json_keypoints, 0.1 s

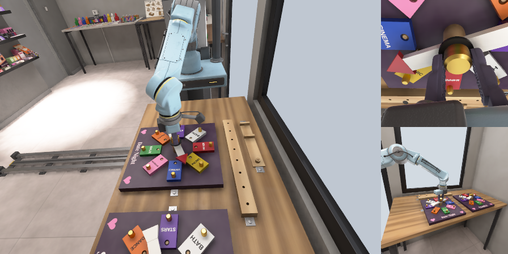R 723 -54 63, 0 0 -100, -98 -21 0, 29. Base. Camera 1169 35 471, -78 -6 -62, 1 99 -10
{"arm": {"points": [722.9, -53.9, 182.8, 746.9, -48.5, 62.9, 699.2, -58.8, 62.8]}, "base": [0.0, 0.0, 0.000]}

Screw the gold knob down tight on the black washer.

{"arm": {"points": [723.3, -59.9, 181.8, 741.9, -64.8, 61.9, 705.2, -54.7, 61.8]}}
